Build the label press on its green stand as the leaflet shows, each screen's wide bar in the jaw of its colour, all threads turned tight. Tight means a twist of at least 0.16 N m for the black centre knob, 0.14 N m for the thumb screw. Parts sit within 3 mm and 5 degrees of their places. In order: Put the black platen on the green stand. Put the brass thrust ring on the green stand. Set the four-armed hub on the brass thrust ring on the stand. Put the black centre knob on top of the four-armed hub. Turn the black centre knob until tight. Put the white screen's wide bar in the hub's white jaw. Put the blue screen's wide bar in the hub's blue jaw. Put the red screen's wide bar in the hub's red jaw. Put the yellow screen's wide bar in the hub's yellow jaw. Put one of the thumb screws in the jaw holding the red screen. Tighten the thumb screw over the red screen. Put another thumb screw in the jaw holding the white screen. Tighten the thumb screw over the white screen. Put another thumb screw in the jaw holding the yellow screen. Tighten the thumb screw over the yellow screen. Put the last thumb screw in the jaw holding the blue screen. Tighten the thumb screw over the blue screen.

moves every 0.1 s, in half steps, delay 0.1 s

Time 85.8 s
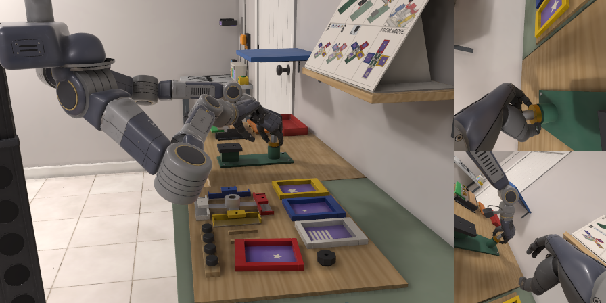C518 R518583565550577540535439571050t515514624i524579625m506580625r490540567l479539559e477572448 L539612628531585544420498560022t516480624i515432625m507455563r490457555l478458550e427564627

hold
L498500500
hold
Lt499483496i502514497
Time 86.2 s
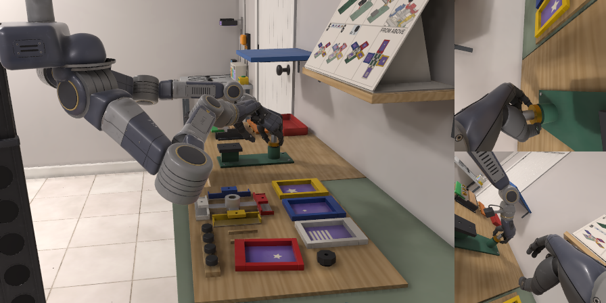C518 R518583565550577540535439571050t515514624i524579625m506580625r490540567l479539559e477573448 L539612628530585544420497560022t517480624i515432625m507455563r490457555l478458550e427564627

hold
L496502500
L496506502
L496510502
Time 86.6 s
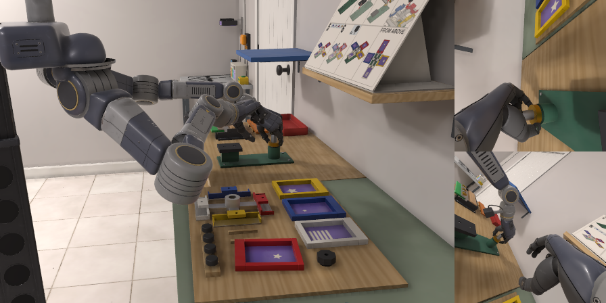C518 R518583565550577540535439571050t515514624i524579625m506580625r490540567l479539559e477572448 L539612628530585544420497560022t516480624i516432626m507455563r490457555l478458550e427564627

L496514500
L496516500
L498500500500500500500
L496498502
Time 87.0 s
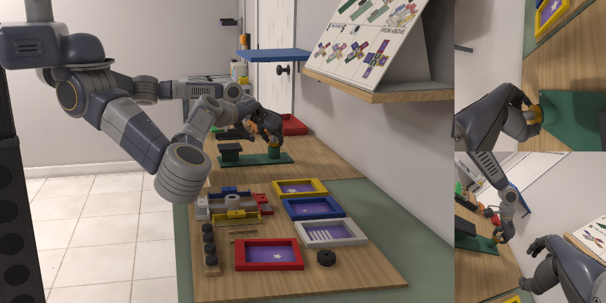C518 R518583565550577540535439571050t515514624i524579625m506580625r490540567l479539559e477573448 L539612628530585544420497560022t516480624i516432626m507455563r490457555l478458550e427564627

hold
hold
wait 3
L496504502
L496508502
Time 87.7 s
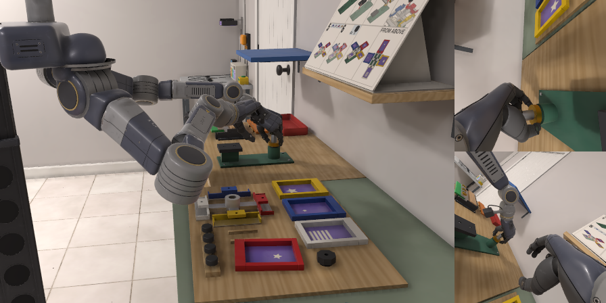C518 R518583565550577540535439571050t515514624i524579625m506580625r490540567l479539559e477572448 L539612628530585544420498560022t516480624i516432626m507455563r490457555l478458550e427564627

L496512502
L496516502
hold
L496500502
